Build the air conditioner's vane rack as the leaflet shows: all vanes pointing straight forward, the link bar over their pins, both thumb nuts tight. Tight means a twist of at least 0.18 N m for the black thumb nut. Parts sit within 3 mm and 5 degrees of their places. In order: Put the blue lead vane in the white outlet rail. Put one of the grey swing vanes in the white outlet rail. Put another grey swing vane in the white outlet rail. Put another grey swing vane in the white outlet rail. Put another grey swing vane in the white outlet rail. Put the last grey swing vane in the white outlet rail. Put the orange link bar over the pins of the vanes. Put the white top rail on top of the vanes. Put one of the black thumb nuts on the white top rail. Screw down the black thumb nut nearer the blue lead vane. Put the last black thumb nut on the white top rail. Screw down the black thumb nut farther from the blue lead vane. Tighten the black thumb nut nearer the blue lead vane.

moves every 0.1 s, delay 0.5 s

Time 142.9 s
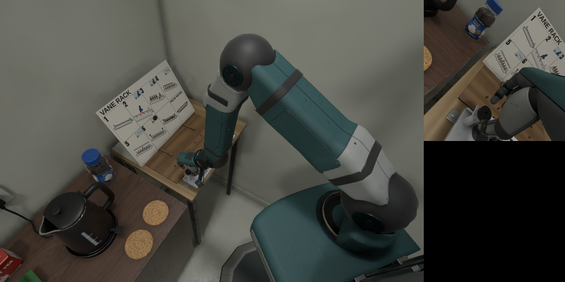C552 R479697366499599512416493553020t515523624i515572625m506543574e518559339

R500501498508487494500
R500502499508488494500
R500507499506491496500
R500511499
R500508500501499500500
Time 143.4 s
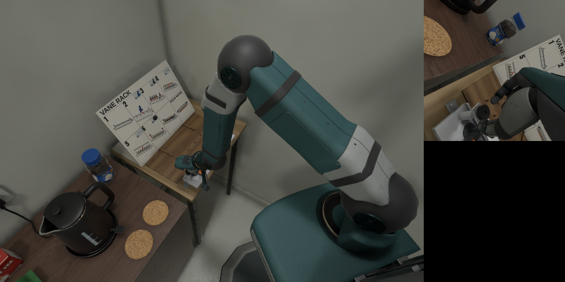C552 R479697366505595529404497528020t515523624i515572625m506543574e517559337

hold
hold
hold
Rt500505500i500497501
hold
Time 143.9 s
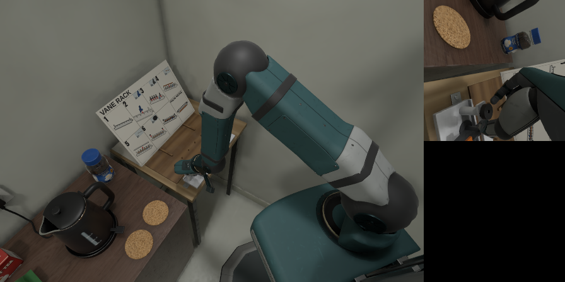C552 R479699366507591541401503511020t515523624i515572625m506543574e515562337

Rt500505500i500496500
Rt500505500i500493500
Rt500505500
Rt500499500i500494500
Rt500505498i500494498
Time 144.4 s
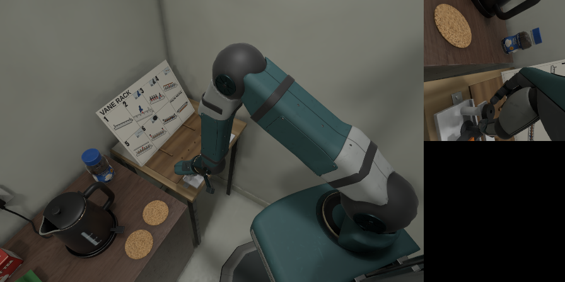C552 R479700366507591542401503511017t515525625i515571626m506543574e514563337

Rt501516495i502484495m500500498
Rt502527490i504475490m500500497
Rt503529489i505473488m500500497
R500500500497503500500i505473488m500500497
R500499501492508501500m500500497
R500499501489512502500t504529489m500500497
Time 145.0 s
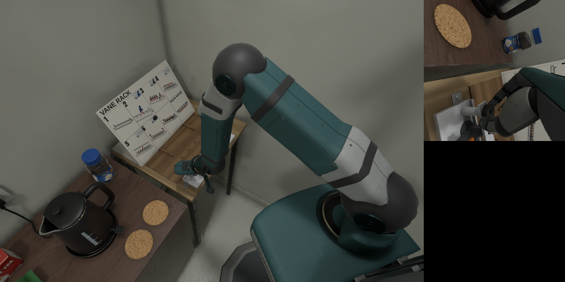C552 R479700366507591542401503511010t515529624i515564626m506543574e514562337

R500499501489514502500m500500497
R500499501490513502500
R500499501490513503500t507529489i503474489m500500497
R501499502491514503500
R501499502491514503500t510529489m500500497
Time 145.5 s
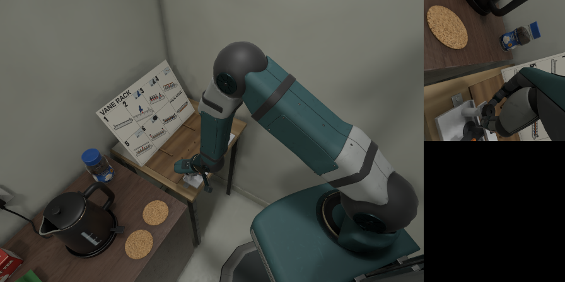C552 R478700366509594534402502519008t514530624i517562625m506544569e515562337

R501499501492514504500
R501499501492513504500t512529489m500501498
R502499502492513504500
R502499502493514505500t515529489
R502499502493514505500
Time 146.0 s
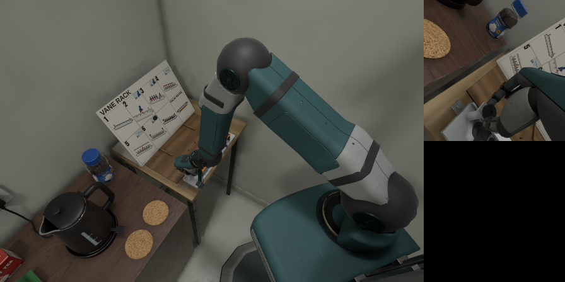C552 R478700366509599514409503542008t510530624i519562625m507544565e516561338

R502499502493514505500t518529489
R503499502493514506500
R503500503494514507500t520529488
R504500504494514507500
R504499504494514507500t511527488i501474488
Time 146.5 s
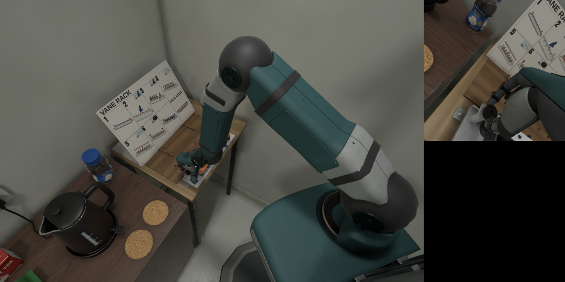C552 R478700366502600499422503562008t507531623i520562625m507545562e517561339

R504500504494514508500
R507500503494514508500t493518493
R512499500494514509500t492502500i504480491
R512499499495514509500i504481491
R510500497496511507500t493504499i504478490
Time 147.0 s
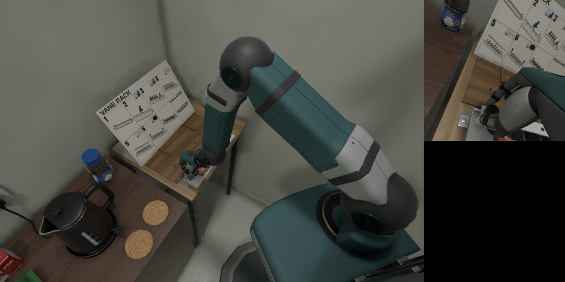C552 R478700366489599488439503579001t523536623i519560625m507545562e518561340

hold
hold
Rt493506498i504475489
hold
R507501497t494502499i503478490m500500501
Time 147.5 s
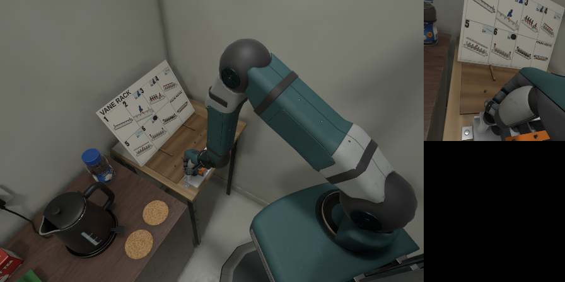C552 R477700367469594484460502592000t525553616i516556624m507545562e518563342

Rt492489504i501492496m500500502
Rt491474507i499508500m500499507
R507501497t490469508i498514501m500499510
Rt488464508i498515501
R506504497499500499500t486463506i499509500m500500505
Rt484463504i500502500
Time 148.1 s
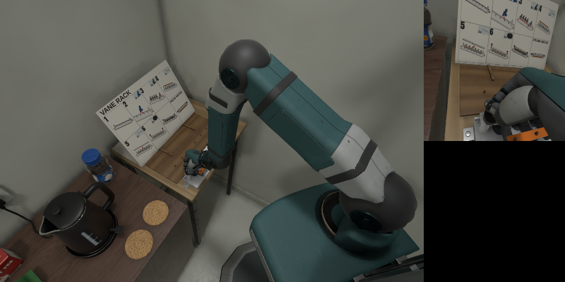C552 R478700367466593484463502593000t525554617i517557625m507545563e518564342

R503507497t484466502
Rt492485501
Rt503508501
Rt506514501
Rt505512500
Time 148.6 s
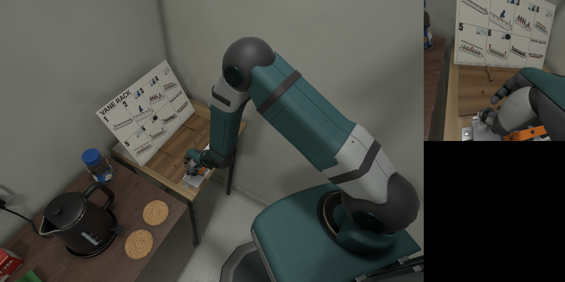C552 R479698367466593484463502593008t522535621i515572625m507543574e519563342

hold
hold
hold
hold
R501495501
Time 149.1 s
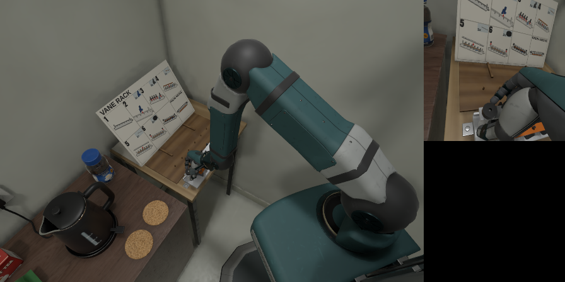C552 R479700366467593484463503593025t513518625i515572626m507543574e518564343

R502486503501499500500
R507484511504497497500
R514491524509493493500
R520497533513490491500
R522499536514489490500
R523500537514489488500
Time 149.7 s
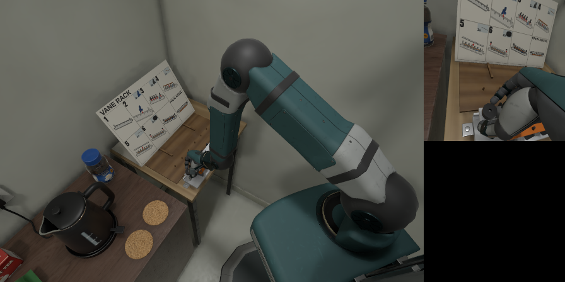C552 R479699367467593484463503593021t515522624i515572626m507543574e519563342

R523500537514488488500
R524500537514488487500
R524500538514489487500
R524500538513489486500
R523500538513488486500
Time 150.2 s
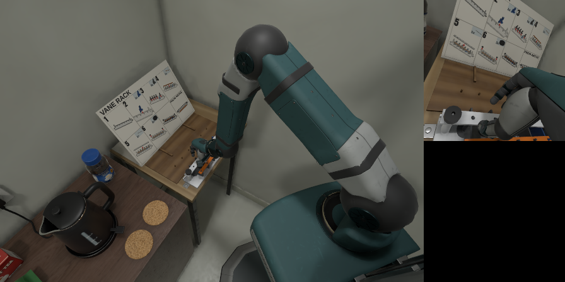C552 R488695380481598497450493586021t515522624i515572626m507543574e526559347

R523501537513488485500
R524501537513488485500
R525501537512489484500
R524501536512489484500
R521501532510490486500
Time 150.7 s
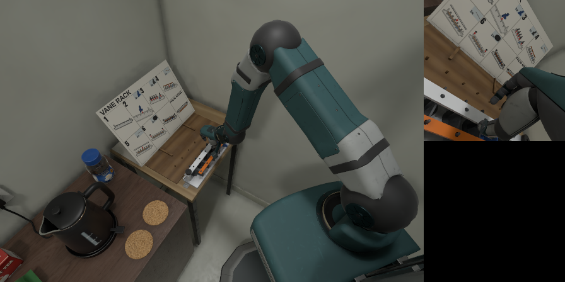C552 R501695401503598521430487570021t515522624i515572626m507543574e534561355

R516501525508492489500
R510502516505495493500
R505507506502498497500
R502511501
R501511500
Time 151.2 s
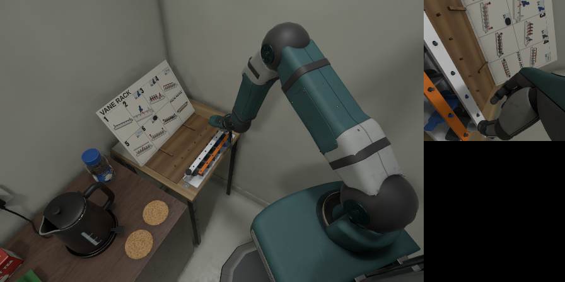C552 R514695422523586545414496550021t515522624i515572626m507543574e541565361

R500508500
R500504500
hold
hold
hold
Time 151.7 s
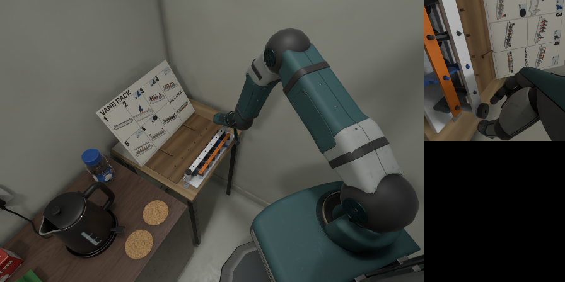C552 R519698430529579554410503543021t515522624i515572626m507543574e544570364

hold
R499500500t500504500i500494500
hold
Rt500504500i500494500
Rt500504500i500494500
Rt500504500i500494500
Rt500505500i500498500
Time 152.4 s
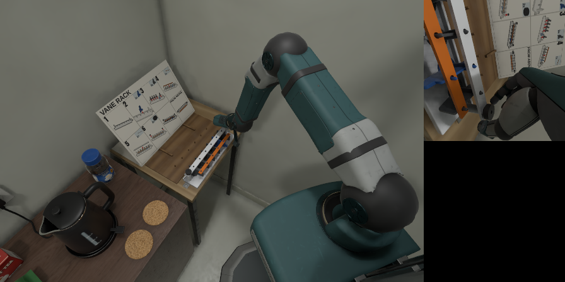C552 R519700430529579554410503543020t515522624i515571626m507543574e543572365

R501500500499501501500t500506498i501491497
R501499502494505503500t502521493i504476491m500500498
R501498503489510506500t504534485i507463482m500500497
R501498503488512507500t505538482i508460478m500500497
R501498502489512507500m500500497
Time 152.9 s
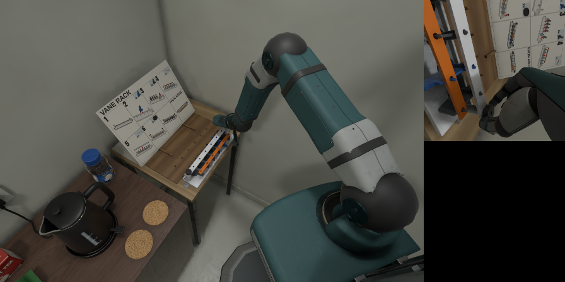C552 R519700430528579554410503543011t515528625i515564626m507543574e543572365

R501498502490512507500i508462479m500500497
R502499502491512507500m500500497
R502498502492512507500t508539481m500500497
R503498502492512507500
R503499502493512507500m500500497
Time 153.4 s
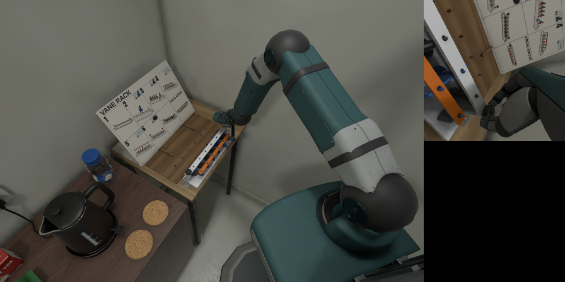C552 R519700430528589537417503556008t514530624i516561625m507544571e544570365

R504499502494512506500
R504498502494512506500t513539481i508464480m500500497
R504498502494513507500
R505499502495513507500
R505499502495512507500t516539481m500501499
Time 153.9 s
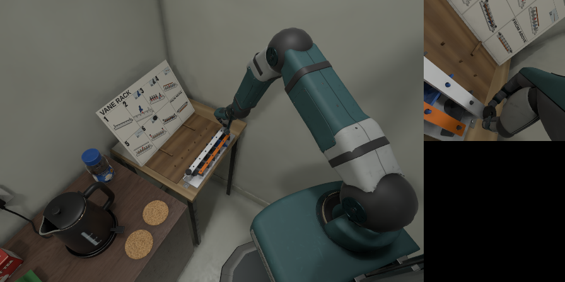C552 R518700430521596517431502573008t510529624i516561625m507544567e545569365

R506499502496512507500
R506499502496513507500t520539481i507465481
R507499501496513507500
R507499501497513507500
R506499501497513507500t522539481
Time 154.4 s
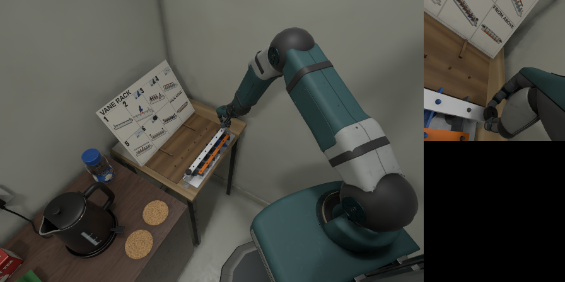C552 R518700430511599504449502586007t506530623i516560625m507544564e547570366

R506499501497512507500
R506499500498508504500t524539480
hold
hold
Rt518531488i504472486
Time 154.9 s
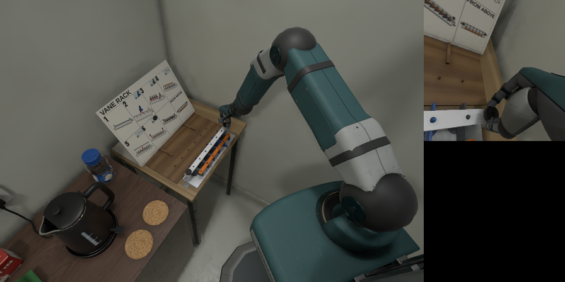C552 R518700431497600497470502595007t504530623i517560625m507545563e548570366

Rt508511498i501490497
Rt500499500i500501500
Rt501497500i500503500
Rt500495500i499504500
Rt506490501i498509500m500499505
Rt508493501i498509499m500498507
Rt508497501i498506499m499498507
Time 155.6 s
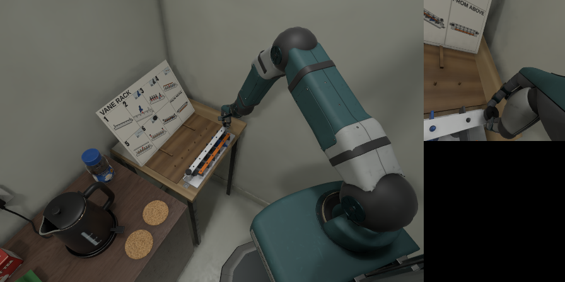C552 R518700431491599495477503597007t504531623i517561625m507545563e548570366

R500500500t505500501i499501500m499500506
Rt503501500
Rt502501500i500498500m500501503
hold
R500498500
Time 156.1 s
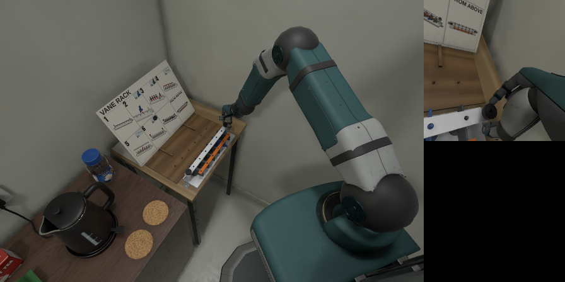C552 R519700431491599495478503598021t509522624i516571626m507543567e549569366

R500488500
R500476500
R500465500
R502458499500501501500
R506459493501506504500
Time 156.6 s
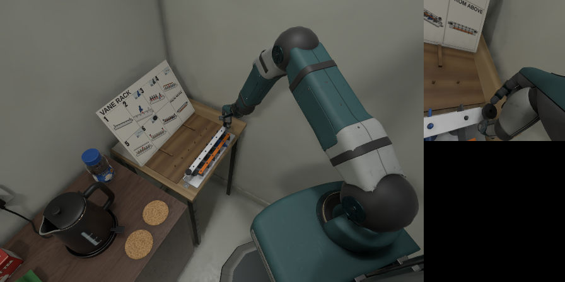C552 R519699431491599495478503598020t515522624i515572625m506543574e549569366

R511465485502511509500t501493500i500506500
R516479475503517514500t501492500i500508500
R521493468504522519500t500493500i500506500
R523501465504524522500
R524503464504524523500
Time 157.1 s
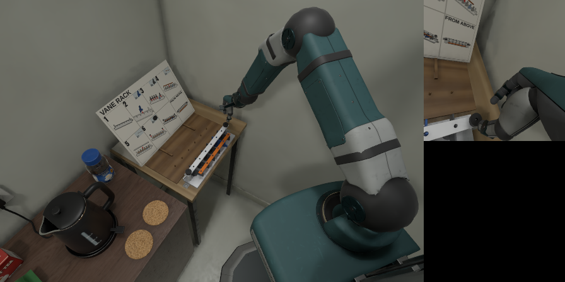C552 R520683430490599496480502598020t515522624i515572625m506543574e551558362

R523504464504522524500
R522504465504520523500
R518503472503516519500
R512503480503511514500
R506502490502506508500
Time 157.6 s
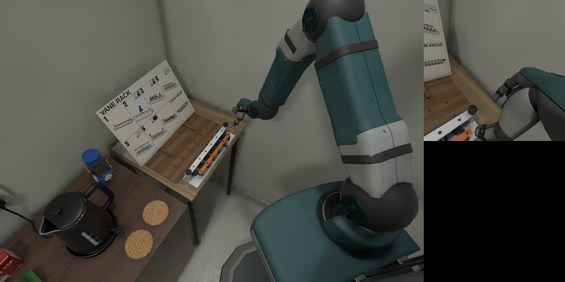C552 R529675415460591512517495598032t515514624i515579625m506544574e556546355

hold
hold
hold
hold
hold
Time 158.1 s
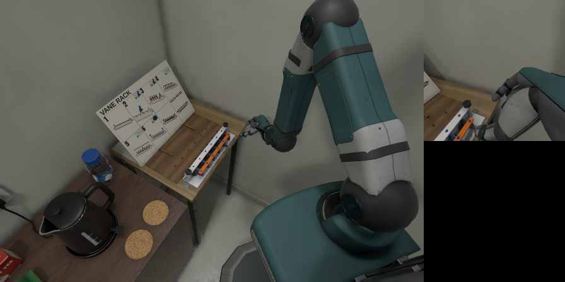C552 R538676401438571533546500589032t515514624i515579625m506544574e558552360

R500501500
hold
hold
hold
hold
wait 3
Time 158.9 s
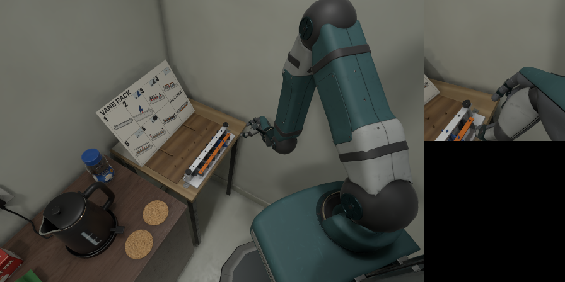C552 R538676401438571533547500588032t515514624i515579625m506544574e558553361

hold
hold
hold
hold
hold
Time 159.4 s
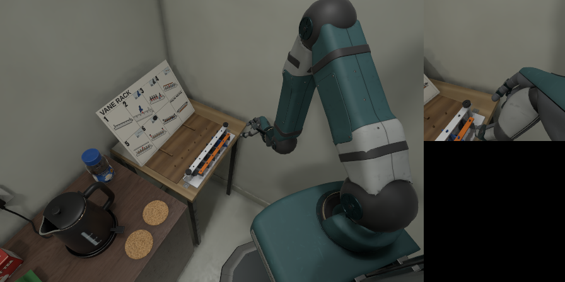C552 R538676401438571533547500588032t515514624i515579625m506544574e558553361

done
